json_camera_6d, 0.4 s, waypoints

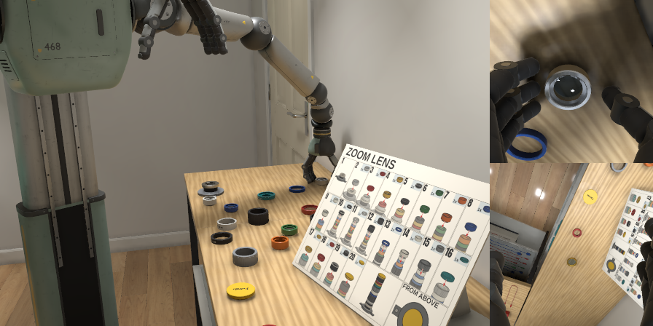R -112 -205 907, 4 97 24, 77 -19 61, 126, tips 0 -75 145, 23 74 147, 0 74 147, -23 74 147. L 268 53 1765, 4 97 24, 88 8 -48, 58, tips 0 39 145, 23 -37 147, 0 -37 147, -23 -38 147. Base. Camera 1363, -5 -97 -24
{"right": {"position": [-0.112, -0.205, 0.907], "rotation": [-0.633, -0.160, 0.757, 0.773, -0.187, 0.607], "gripper": 0.126, "thumb": [0.000, -0.075, 0.145], "index": [0.023, 0.074, 0.147], "middle": [0.000, 0.074, 0.147], "ring": [-0.023, 0.074, 0.147]}, "left": {"position": [0.268, 0.053, 1.765], "rotation": [0.482, -0.230, 0.846, 0.875, 0.082, -0.476], "gripper": 0.058, "thumb": [0.000, 0.039, 0.145], "index": [0.023, -0.037, 0.147], "middle": [0.000, -0.037, 0.147], "ring": [-0.023, -0.038, 0.147]}, "base": [0.000, 0.000, 0.000]}

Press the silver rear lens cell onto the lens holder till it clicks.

{"right": {"position": [-0.112, -0.205, 0.907], "rotation": [-0.633, -0.159, 0.757, 0.773, -0.188, 0.607], "gripper": 0.126, "thumb": [0.000, -0.075, 0.145], "index": [0.023, 0.074, 0.147], "middle": [0.000, 0.074, 0.147], "ring": [-0.023, 0.074, 0.147]}, "left": {"position": [0.268, 0.059, 1.766], "rotation": [0.482, -0.230, 0.846, 0.875, 0.082, -0.476], "gripper": 0.056, "thumb": [0.000, 0.038, 0.145], "index": [0.023, -0.036, 0.147], "middle": [0.000, -0.035, 0.147], "ring": [-0.023, -0.036, 0.147]}, "base": [0.000, 0.000, 0.000]}
